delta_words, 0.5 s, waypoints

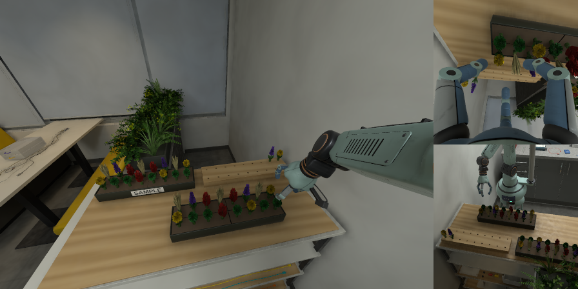R 251 423 366, -10 92 37, -97 -17 17, 70, tips 0 -44 147, 37 21 146, -37 21 147. Base. Camera 660, 0 54 84, 100 0 0

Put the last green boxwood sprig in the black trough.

R left 40 up 7 near 81 tipnear 6 cw 7 open 10t500496500i505502500m496503500 B500500500
